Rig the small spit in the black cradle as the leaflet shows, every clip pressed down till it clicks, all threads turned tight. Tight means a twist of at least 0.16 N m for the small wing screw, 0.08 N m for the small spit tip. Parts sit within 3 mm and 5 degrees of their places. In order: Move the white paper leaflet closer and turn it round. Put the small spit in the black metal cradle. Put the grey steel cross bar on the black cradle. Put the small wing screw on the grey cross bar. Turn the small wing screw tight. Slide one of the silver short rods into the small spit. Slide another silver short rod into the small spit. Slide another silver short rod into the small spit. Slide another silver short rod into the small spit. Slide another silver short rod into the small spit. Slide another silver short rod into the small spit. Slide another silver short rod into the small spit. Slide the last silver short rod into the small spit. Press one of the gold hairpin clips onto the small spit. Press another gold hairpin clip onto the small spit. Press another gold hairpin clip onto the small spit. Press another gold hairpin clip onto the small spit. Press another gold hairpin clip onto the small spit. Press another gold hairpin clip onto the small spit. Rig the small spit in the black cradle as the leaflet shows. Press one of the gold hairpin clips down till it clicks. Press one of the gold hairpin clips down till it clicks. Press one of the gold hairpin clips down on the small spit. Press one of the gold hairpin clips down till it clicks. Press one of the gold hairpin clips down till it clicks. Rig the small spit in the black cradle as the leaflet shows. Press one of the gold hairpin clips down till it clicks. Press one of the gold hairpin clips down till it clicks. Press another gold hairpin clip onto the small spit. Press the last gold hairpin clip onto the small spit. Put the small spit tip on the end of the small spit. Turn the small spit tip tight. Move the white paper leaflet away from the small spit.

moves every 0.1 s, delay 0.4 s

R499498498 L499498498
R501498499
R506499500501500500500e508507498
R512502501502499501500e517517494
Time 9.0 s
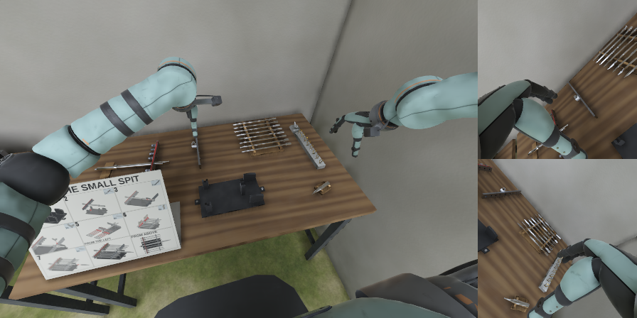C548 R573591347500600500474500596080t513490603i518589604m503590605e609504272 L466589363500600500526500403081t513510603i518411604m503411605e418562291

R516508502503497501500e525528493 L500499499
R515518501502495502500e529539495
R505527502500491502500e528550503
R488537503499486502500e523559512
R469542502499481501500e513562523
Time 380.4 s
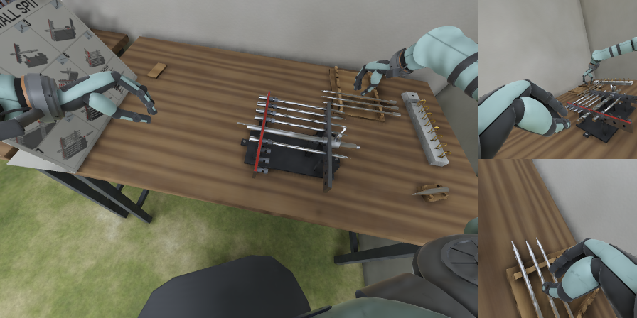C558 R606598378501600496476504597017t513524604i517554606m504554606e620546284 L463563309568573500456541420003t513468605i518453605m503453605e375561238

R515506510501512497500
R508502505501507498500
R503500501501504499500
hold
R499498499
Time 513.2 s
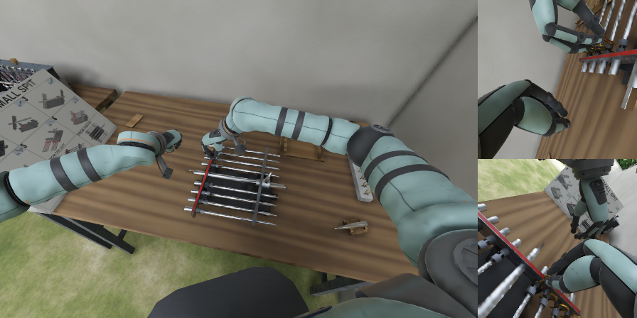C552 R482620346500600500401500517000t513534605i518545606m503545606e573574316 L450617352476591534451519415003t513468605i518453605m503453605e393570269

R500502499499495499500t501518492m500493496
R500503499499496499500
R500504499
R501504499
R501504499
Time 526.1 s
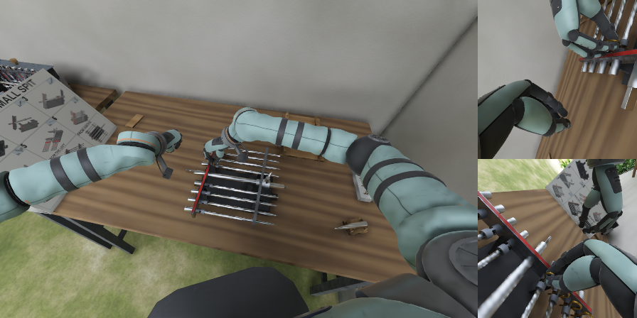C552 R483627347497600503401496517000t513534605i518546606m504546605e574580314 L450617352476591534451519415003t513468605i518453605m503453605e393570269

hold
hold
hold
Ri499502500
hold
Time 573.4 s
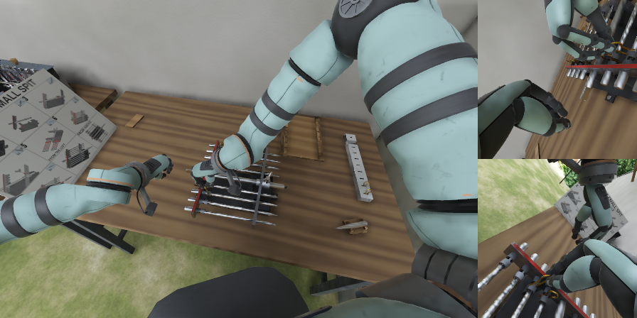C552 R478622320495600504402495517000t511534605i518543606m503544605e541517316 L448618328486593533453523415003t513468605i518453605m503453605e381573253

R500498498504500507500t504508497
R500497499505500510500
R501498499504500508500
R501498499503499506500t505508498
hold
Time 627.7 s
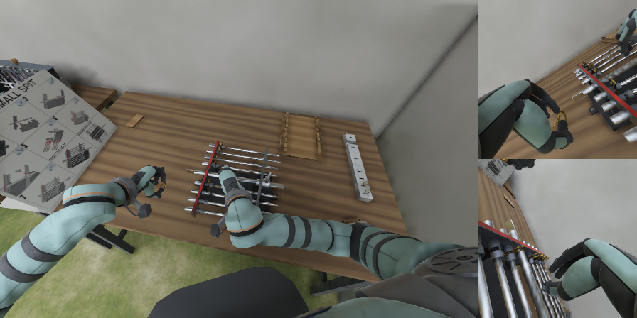C551 R496622326503580560464445575015t513525605i518553605m504553605e576617278 L451618317528594520496522403007t514476591i515449592m505463557e389601232

L516500501498505484500
L516500502497505484500
R501499499500501500500 L515500502498505484500
L515500502498505484500
L516500502497505484500
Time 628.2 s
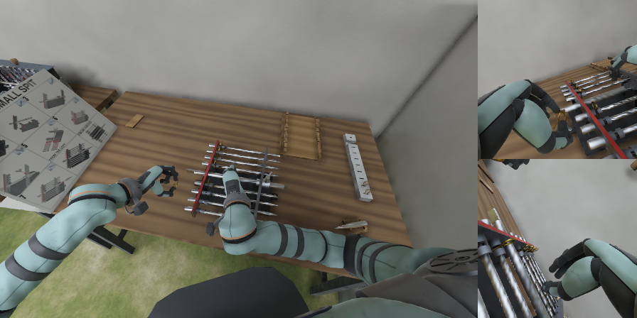C551 R498622327510576564477439576015t513525605i518553605m504553605e573619274 L459618319557581516495523403007t514476591i515449592m505463557e390603230

L516500502496505485500
L516500502496505485500
L515501502495504485500
L514501502495504486500
L513502501496504489500
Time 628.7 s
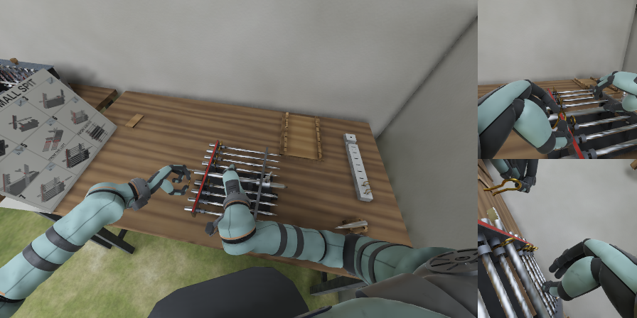C551 R499622327511576564477439576015t513525605i518553605m504553605e572620274 L469619320580560506492520402007t514476591i515449592m505463557e391602234

L510504500497503491500
L506507499498502495500
L503508499499501498500
L501505500
L500502499
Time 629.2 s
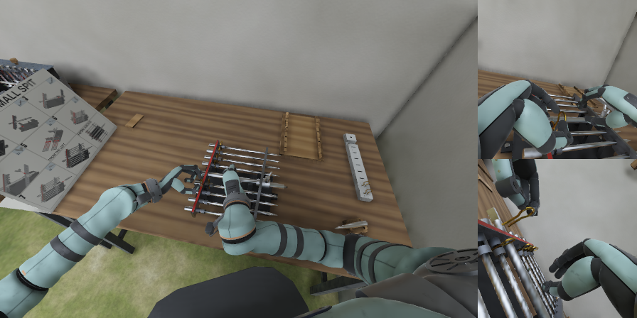C552 R499622327511576564477439576015t513525605i518553605m504553605e572620274 L477619321593537494488514402007t514476591i515449592m505463557e397606237

L501501499
hold
hold
L500498499
hold
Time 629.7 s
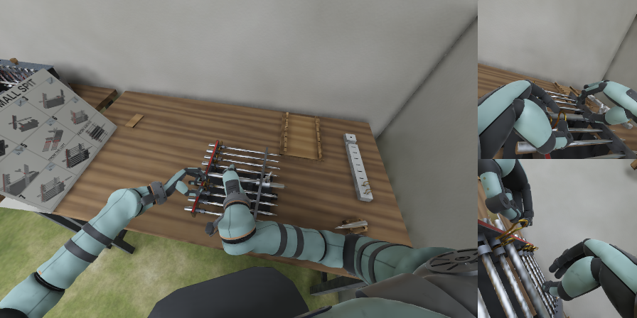C552 R499622327510576564477439576015t513525605i518553605m504553605e572620274 L478623321595532492487513402007t514476591i515449592m505463557e401610237

hold
L501499499498500501500
L501499499497501502500
L500499499496501502500
L500499499494502503500
L501499499493502504500
L500500500494502504500
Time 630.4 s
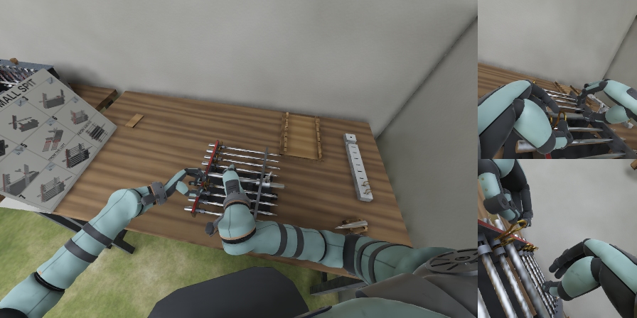C552 R499622327510576564477439576015t513525605i518553605m504553605e572620274 L478623321594532491487512402007t514476591i515449592m505463557e401610237

L500501500
L500501499498500501500
L501501498
L501501499
hold
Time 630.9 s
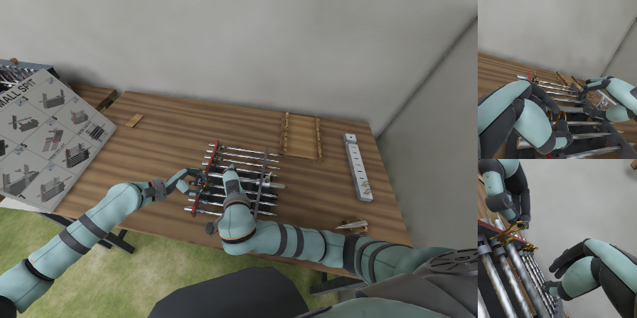C552 R499622327510576564477439576015t513525605i518553605m504553605e572620274 L478624321592536485483500401007t514476591i515449592m505463557e396604242

hold
L500499499501501501500
L500500499502501501500
L501501500
L501502500501501500500
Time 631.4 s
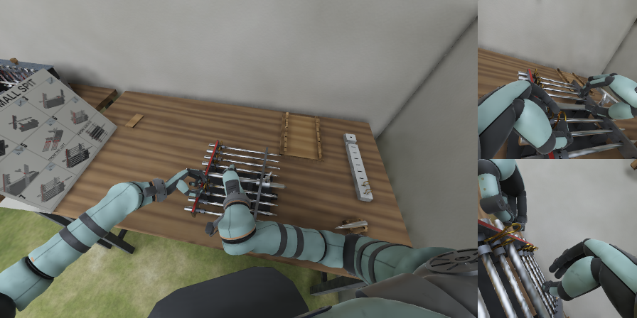C552 R499622327510576564477439576015t513525605i518553605m504553605e572620274 L478625321592537484483499401007t514476591i515449592m505463557e396604242

L501502499
L501502499
L500502499
L500501499
hold
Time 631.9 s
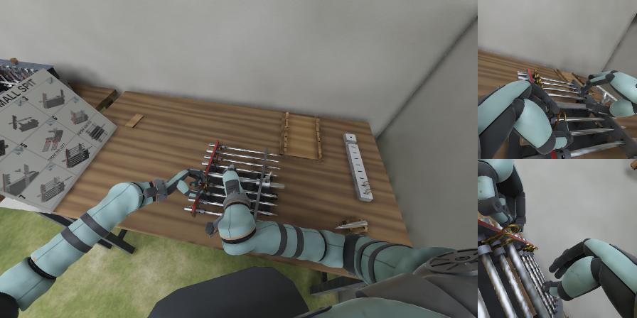C552 R499622327510576564477439576015t513525605i518553605m504553605e572620274 L478626321591538483482500402007t514476591i515449592m505463557e397605242

hold
L501499499
L501500499499499500500
L500501499498499500500
L500500499t499499499
Lt500499500i500501500
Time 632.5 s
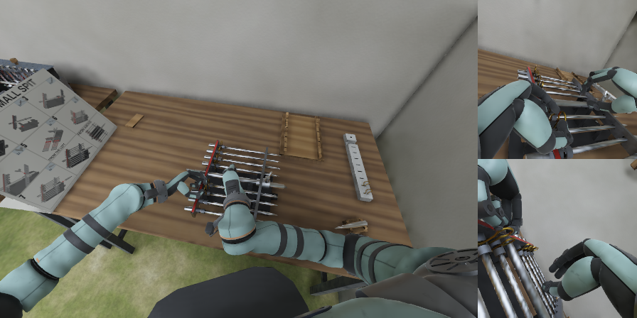C552 R499622327510576564477439576015t513525605i518553605m504553605e572620274 L478627321591538483482501402007t514476591i515449592m505463557e398605242

Lt500501500i500499500
L501499499500499500500t500502500i500498500
Lt500503500i500497500
Lt500506500i499492500m500500502
Lt500503500m500500504
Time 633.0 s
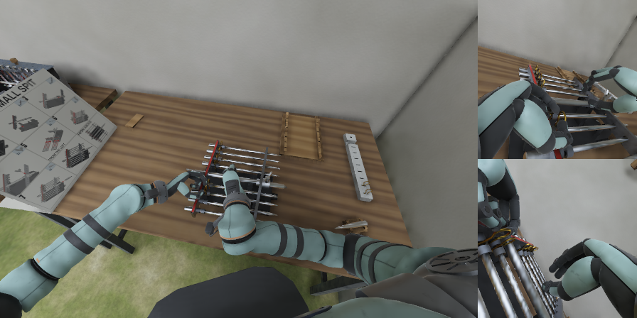C552 R499622327510576564477439576015t513525605i518553605m504553605e572620274 L478628321591537483483499402007t514476591i515449592m505463557e398605242

Li499495499m500500504
Lm500500503
Lm500500502
hold
hold
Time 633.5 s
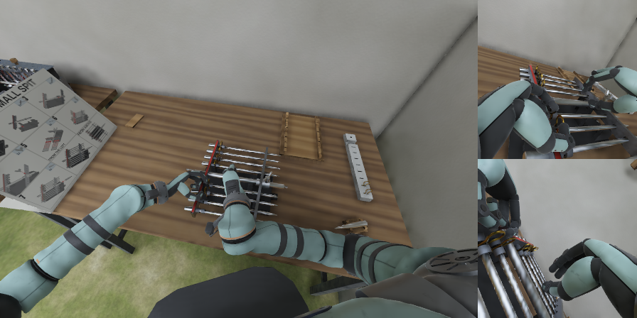C552 R499622327510576564477439576015t513525605i518553605m504553605e572620274 L478628321591537484483499401016t514481591i514442592m505464559e398605242

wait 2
R498498499498497499500 L500497499
R496497499496492498500 L498495500
R493496498493486496500 L495492500
R490495496489481495500e511485522 L493490501500500501500
R487495496485476494500e512480529 L488487502501500503500
R484494496483473493500e511476533 L484485502504500506500
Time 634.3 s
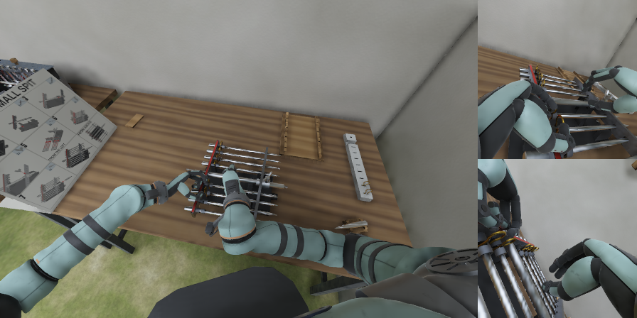C552 R498622327510577563475440576015t513525605i518553605m504553605e572619274 L478628321591537484483499401016t514481591i514440591m505464562e398605242

R483494495483472492500e508471536 L481487501508499513500
R483494495483471492500e505467538 L480489501512498520500
R483494495483471492500e502464538 L480491500515498525500
R483494495483472493500 L481492499517498528500
R483495496483473493500 L482492500518498529500
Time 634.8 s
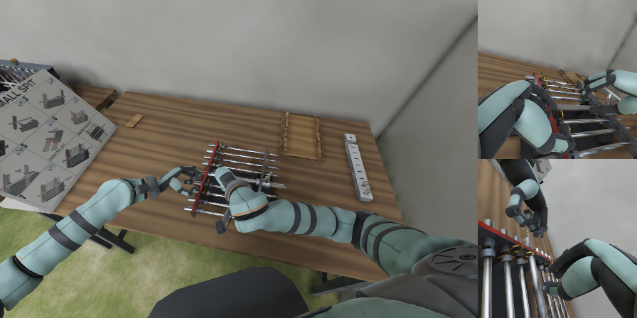C551 R491621325497589546441462571015t513525605i518553605m504553605e578611287 L472623322589542485484500401016t514481591i514440591m505464562e393600242

R485496497484476494500 L482494500518498530500
R489499498488482496500 L482495500518497530500
R492502498493488497500 L482495500518497529500
R496503498496494499500 L484495500516498527500
R500502499498498500500 L487496499514498523500
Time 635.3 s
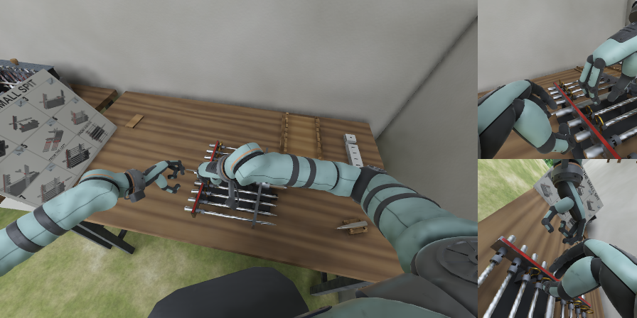C551 R481620321496599514407492536015t513525605i518553605m504553605e577592306 L460620323560580506483521404016t514481591i514440591m505464562e383590241

R501501499 L491497499510498517500
L495497499506499510500
L498498499503499505500
hold
L500499500500500500500
